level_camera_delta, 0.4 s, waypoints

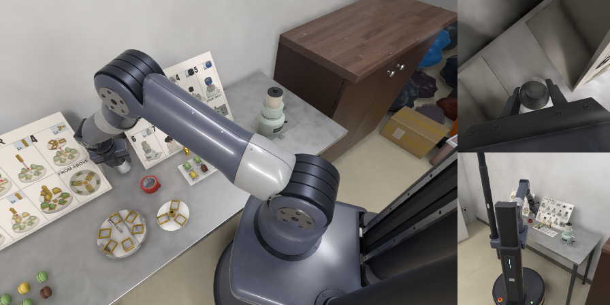R -417 704 509, -8 97 25, 95 -1 32, 51. Base. Camera 747, -2 79 61, 100 2 0

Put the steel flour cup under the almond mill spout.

R543345473500473500494
